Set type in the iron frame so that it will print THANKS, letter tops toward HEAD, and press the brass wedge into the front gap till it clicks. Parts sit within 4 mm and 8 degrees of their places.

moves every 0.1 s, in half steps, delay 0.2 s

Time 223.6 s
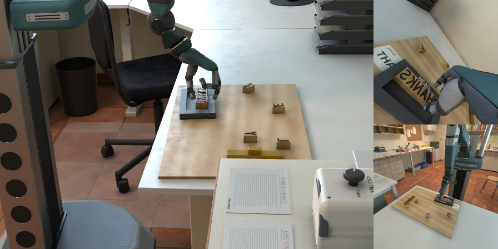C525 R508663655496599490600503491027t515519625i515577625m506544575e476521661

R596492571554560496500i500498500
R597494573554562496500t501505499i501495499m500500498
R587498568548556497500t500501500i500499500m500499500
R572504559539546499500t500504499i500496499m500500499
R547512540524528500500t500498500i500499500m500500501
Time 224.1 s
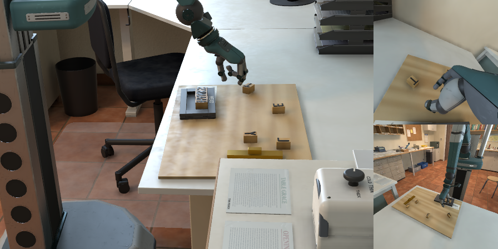C525 R531660674506594533584514447017t515525624i515571625m506544573e478523671

R524518522
R506514508
R501506502
hold
R500500500
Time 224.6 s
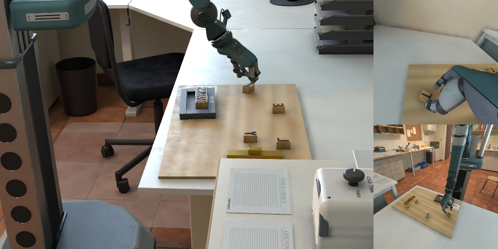C525 R538663680510590542577520439019t515524624i515571625m506544574e481527674

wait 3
R502508503498498501500
R505516506497494502500
R507524510497494502500
R507526510498494501500
R506524508
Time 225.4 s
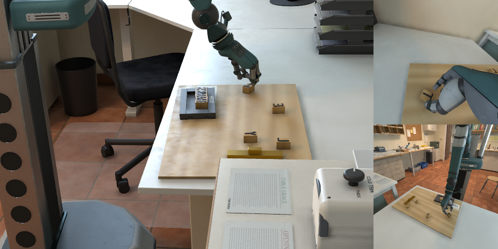C525 R538666681508591542579520442019t515524624i515571625m506544574e483530674

R505520506500498500500
R504512505
R502508503
hold
hold
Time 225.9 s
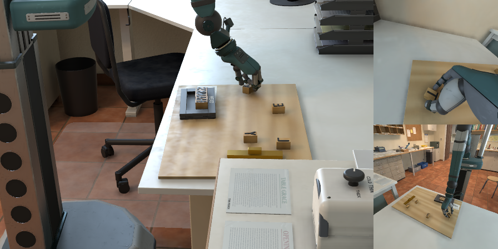C525 R540670683507591541580520443019t515524624i515571625m506544574e484534675

Rt500505500i500497500
hold
Ri500497500
Rt500504500i500497500
Rt500504500i500497500
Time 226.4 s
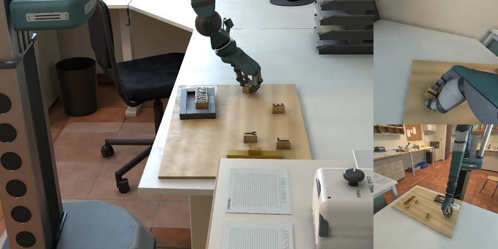C525 R540671683507591541580520443012t515528624i516568625m506544574e485534675

Ri500497500
Rt500501500i500496500
Rt500501500i500499500
Rt500504499i500496499m500500497
Ri500497499
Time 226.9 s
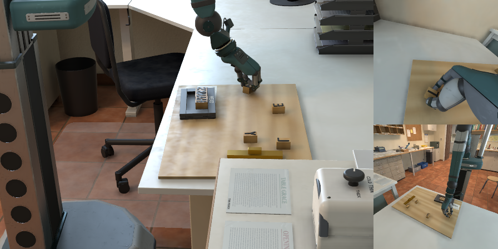C525 R540670682507591541580520443009t515530625i516565625m506544574e485534675

Rt500506499i500495499m500500497
Rm500500497
Rm500500497
Rm500500497
R500494500m500500497
